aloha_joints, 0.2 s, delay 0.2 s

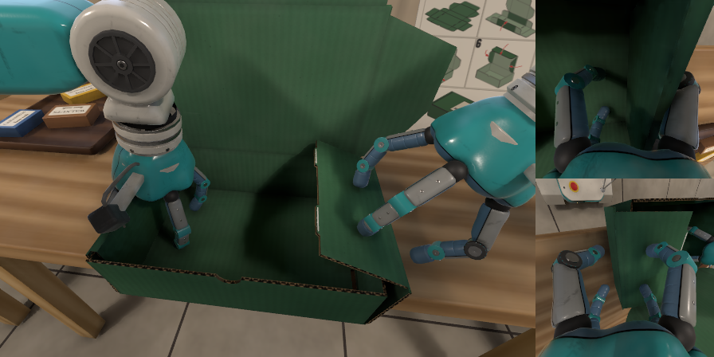R joints 52 52 -68 123 70 -58 35, 343 -92 850, 2 50 -87, 73 58 35, 73, tips 0 -44 123, 45 0 123, 0 43 123, -44 0 123. L joints 51 37 -70 109 57 -97 34, 363 175 780, 0 17 -99, -73 68 12, 74, tips 0 44 122, 42 0 123, 0 -43 123, -44 0 123. Torso joints 450. Base. Head 7 42. Camera 158 10 1049, 74 9 -67, 12 -99 0
[0.888, 0.652, -1.214, 1.894, 0.986, -1.697, 0.595, 0.59, 0.000, 0.044, 0.122, 0.042, 0.000, 0.123, 0.000, -0.043, 0.123, -0.044, 0.000, 0.123, 0.900, 0.899, -1.187, 2.139, 1.215, -1.012, 0.605, 0.58, 0.000, -0.044, 0.123, 0.045, 0.000, 0.123, 0.000, 0.043, 0.123, -0.044, 0.000, 0.123, 0.450, 0.000, 0.000, 0.000, 0.122, 0.731]

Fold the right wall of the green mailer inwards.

[0.882, 0.629, -1.241, 1.867, 0.961, -1.695, 0.607, 0.66, 0.000, 0.044, 0.123, 0.073, 0.000, 0.120, 0.000, -0.052, 0.123, -0.044, 0.000, 0.122, 1.055, 0.731, -1.280, 2.073, 1.170, -1.307, 0.776, 0.60, 0.000, -0.044, 0.123, 0.049, 0.000, 0.123, 0.000, 0.044, 0.123, -0.044, 0.000, 0.123, 0.449, 0.000, 0.000, 0.000, 0.122, 0.731]
